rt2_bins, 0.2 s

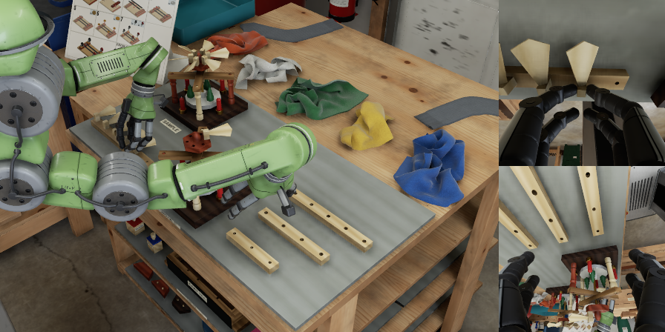R 454 -318 1023, 13 48 -87, -97 26 0, 124, tips 19 -70 147, 18 70 147, -18 70 146, -18 -70 146. L 422 145 922, -39 0 -92, -2 -100 0, 9, tips 18 12 147, 18 -14 147, -18 -11 147, -18 10 147. Base. Camera -177 -999 1885, 51 57 -64, 73 -68 -2

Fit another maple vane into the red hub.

0 128 128 128 128 128 128 2 128 128 128 128 128 128 128 128 128 128 128 128 128 128 128 128 128 128 236 128 129 128 128 127 128 128 131 128 128 126 128 128 128 128
